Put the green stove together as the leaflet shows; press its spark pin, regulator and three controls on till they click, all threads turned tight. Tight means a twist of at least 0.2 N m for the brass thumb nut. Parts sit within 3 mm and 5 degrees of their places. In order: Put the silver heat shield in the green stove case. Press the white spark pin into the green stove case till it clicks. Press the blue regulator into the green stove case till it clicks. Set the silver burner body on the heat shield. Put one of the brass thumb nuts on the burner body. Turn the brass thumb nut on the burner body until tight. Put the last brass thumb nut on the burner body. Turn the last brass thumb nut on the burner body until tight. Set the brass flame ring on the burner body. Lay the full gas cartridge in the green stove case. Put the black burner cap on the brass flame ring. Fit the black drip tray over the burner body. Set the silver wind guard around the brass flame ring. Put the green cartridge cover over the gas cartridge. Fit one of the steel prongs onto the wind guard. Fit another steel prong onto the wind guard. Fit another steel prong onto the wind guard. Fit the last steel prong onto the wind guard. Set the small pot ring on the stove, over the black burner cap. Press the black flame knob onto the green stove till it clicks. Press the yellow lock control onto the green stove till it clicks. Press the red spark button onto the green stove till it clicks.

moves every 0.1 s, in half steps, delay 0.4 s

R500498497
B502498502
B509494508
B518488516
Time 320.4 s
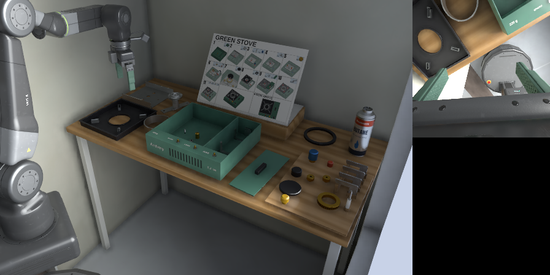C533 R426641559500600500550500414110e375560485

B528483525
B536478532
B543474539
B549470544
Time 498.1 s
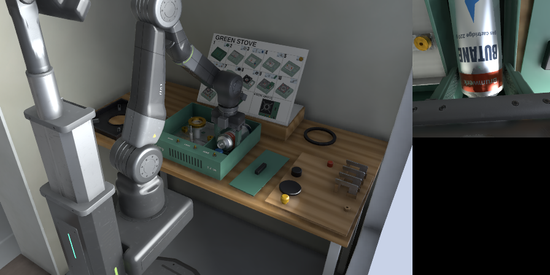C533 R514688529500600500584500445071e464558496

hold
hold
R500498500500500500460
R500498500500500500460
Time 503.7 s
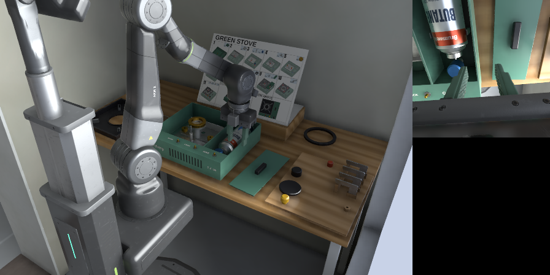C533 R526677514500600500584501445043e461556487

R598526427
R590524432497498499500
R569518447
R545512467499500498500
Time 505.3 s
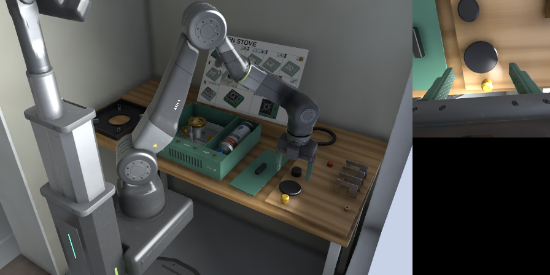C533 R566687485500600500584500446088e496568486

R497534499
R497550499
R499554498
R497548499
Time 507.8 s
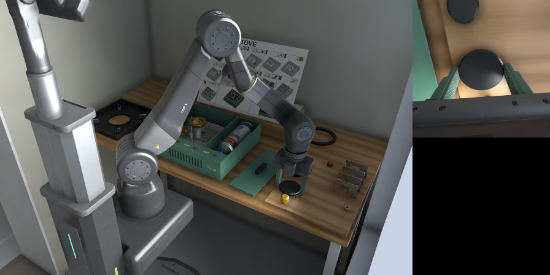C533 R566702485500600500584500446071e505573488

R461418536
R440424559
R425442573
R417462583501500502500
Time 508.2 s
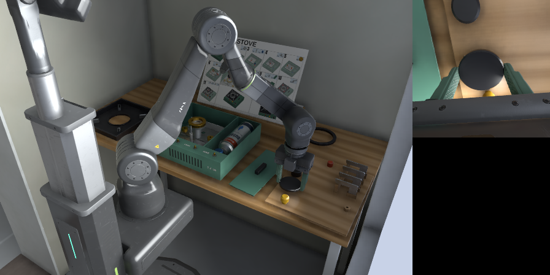C533 R564695486500600500584500446071e499570488

R414474585
R412482586
R411484587
R412484589
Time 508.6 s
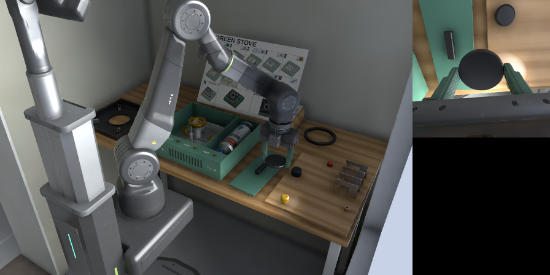C533 R550682501500600499584499446071e481562490

R412486589
R412486589501502502500
R412486589
R413486588
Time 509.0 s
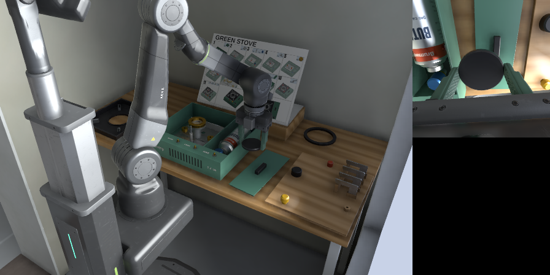C533 R532678519500600499584499446071e468558492

R413486588
R412488589
R412492589
R417502585
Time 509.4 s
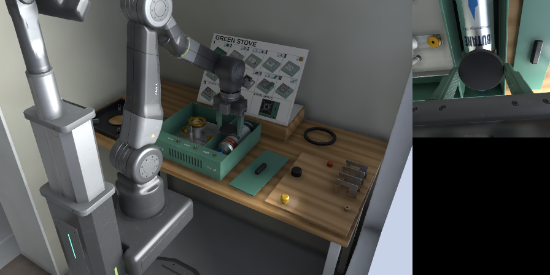C533 R513675538500600499584499445071e459557493

R424514578500502500500
R449526554
R474530526
R493522507
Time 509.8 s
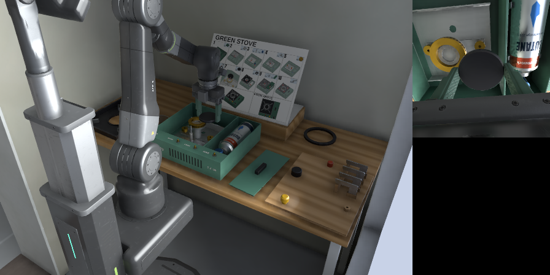C533 R495674556500600499584499445071e454557497

hold
hold
hold
hold
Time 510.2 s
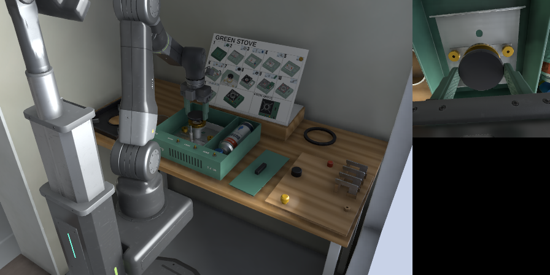C533 R488679564500600499583499445071e453559504

hold
R503498498
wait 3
R499502498
R499506498
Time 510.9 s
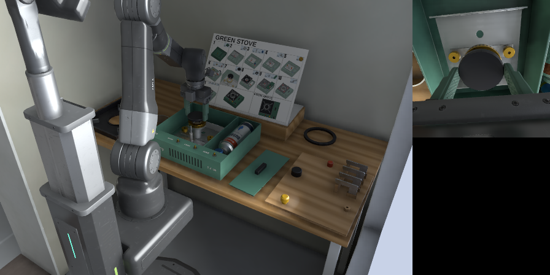C533 R488679564500600499583499445071e454559504

R499508498
R500508500
R500508500
R499508498
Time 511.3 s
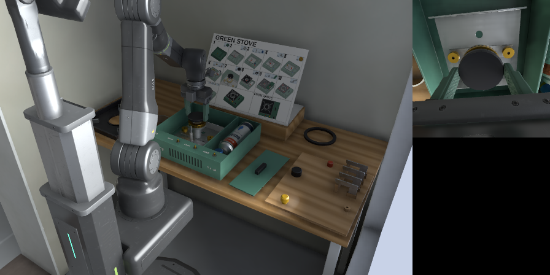C533 R488680564500600499583499445071e454559505

R499510498
R499510498
R501506497
R501502497
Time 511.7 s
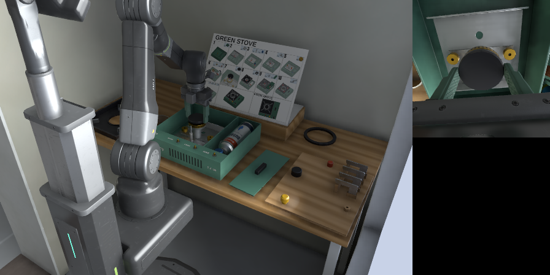C533 R488682564500600499583499445071e454559506

R499498498
hold
hold
hold
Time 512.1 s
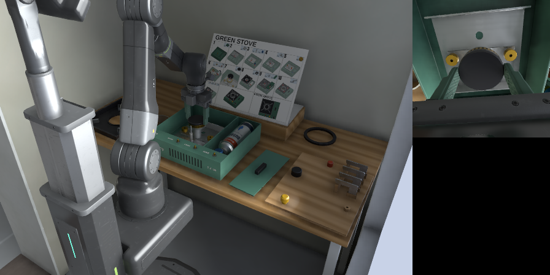C533 R488683564500600499583500445071e454560507

hold
hold
R502500499501500502511
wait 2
R499498498
hold
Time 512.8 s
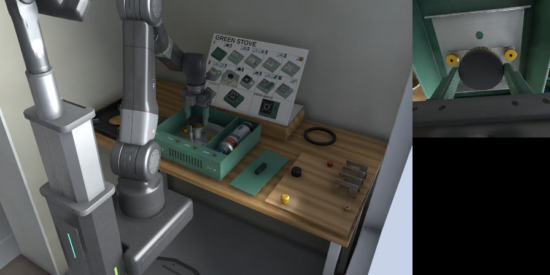C533 R488683564500600499583499445071e454560507

hold
hold
hold
R497482499
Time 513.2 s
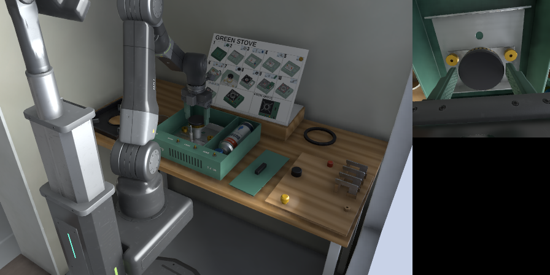C533 R488683564500600500583500445082e455560507

R490464504500498500500
R460452518500496500500
R425456535500494500528
R399474547500492500500
R390494550500490500500
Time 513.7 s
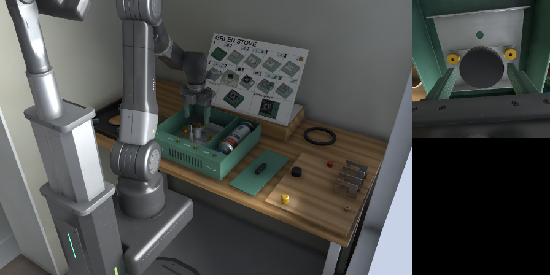C533 R487680564500600500584500445082e453559505

R386508552500490500500
R386516552501492502500
R386520552501492502500
R385520551501490502500
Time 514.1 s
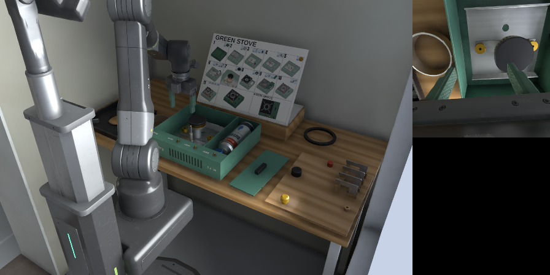C533 R468674573500600499587499450082e447558504

R387520552501490502500
R386520552501490502500
R386520552501490502500
R388518551501492502500
